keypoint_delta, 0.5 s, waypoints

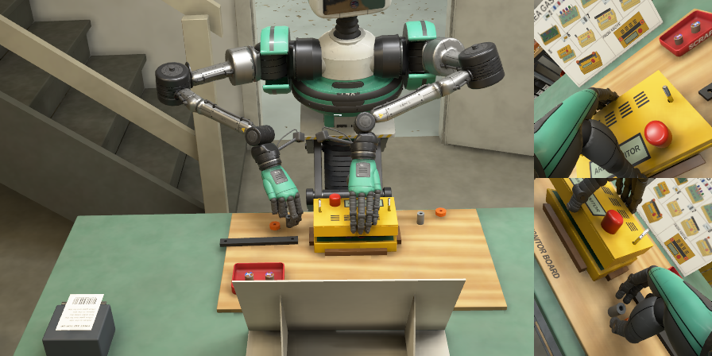R -9 1110 1599, 1 100 -1, 45 -2 -89, 29, tips 15 25 124, 24 69 125, 6 69 126, -10 40 66, -21 39 60. L 153 1065 1533, -5 100 0, 6 0 100, 96, tips 15 20 119, 21 -112 121, 4 -111 123, -12 -111 120, -28 -105 102. Base. Camera 1151, -3 53 85, 100 6 0

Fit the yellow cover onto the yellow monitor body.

R500500500498500504502500496t500500500i500499500m500500500r500501500l500500500 L499520499501500500501500501t497484504i499517505m501509501r500506502l500500500 B500500500
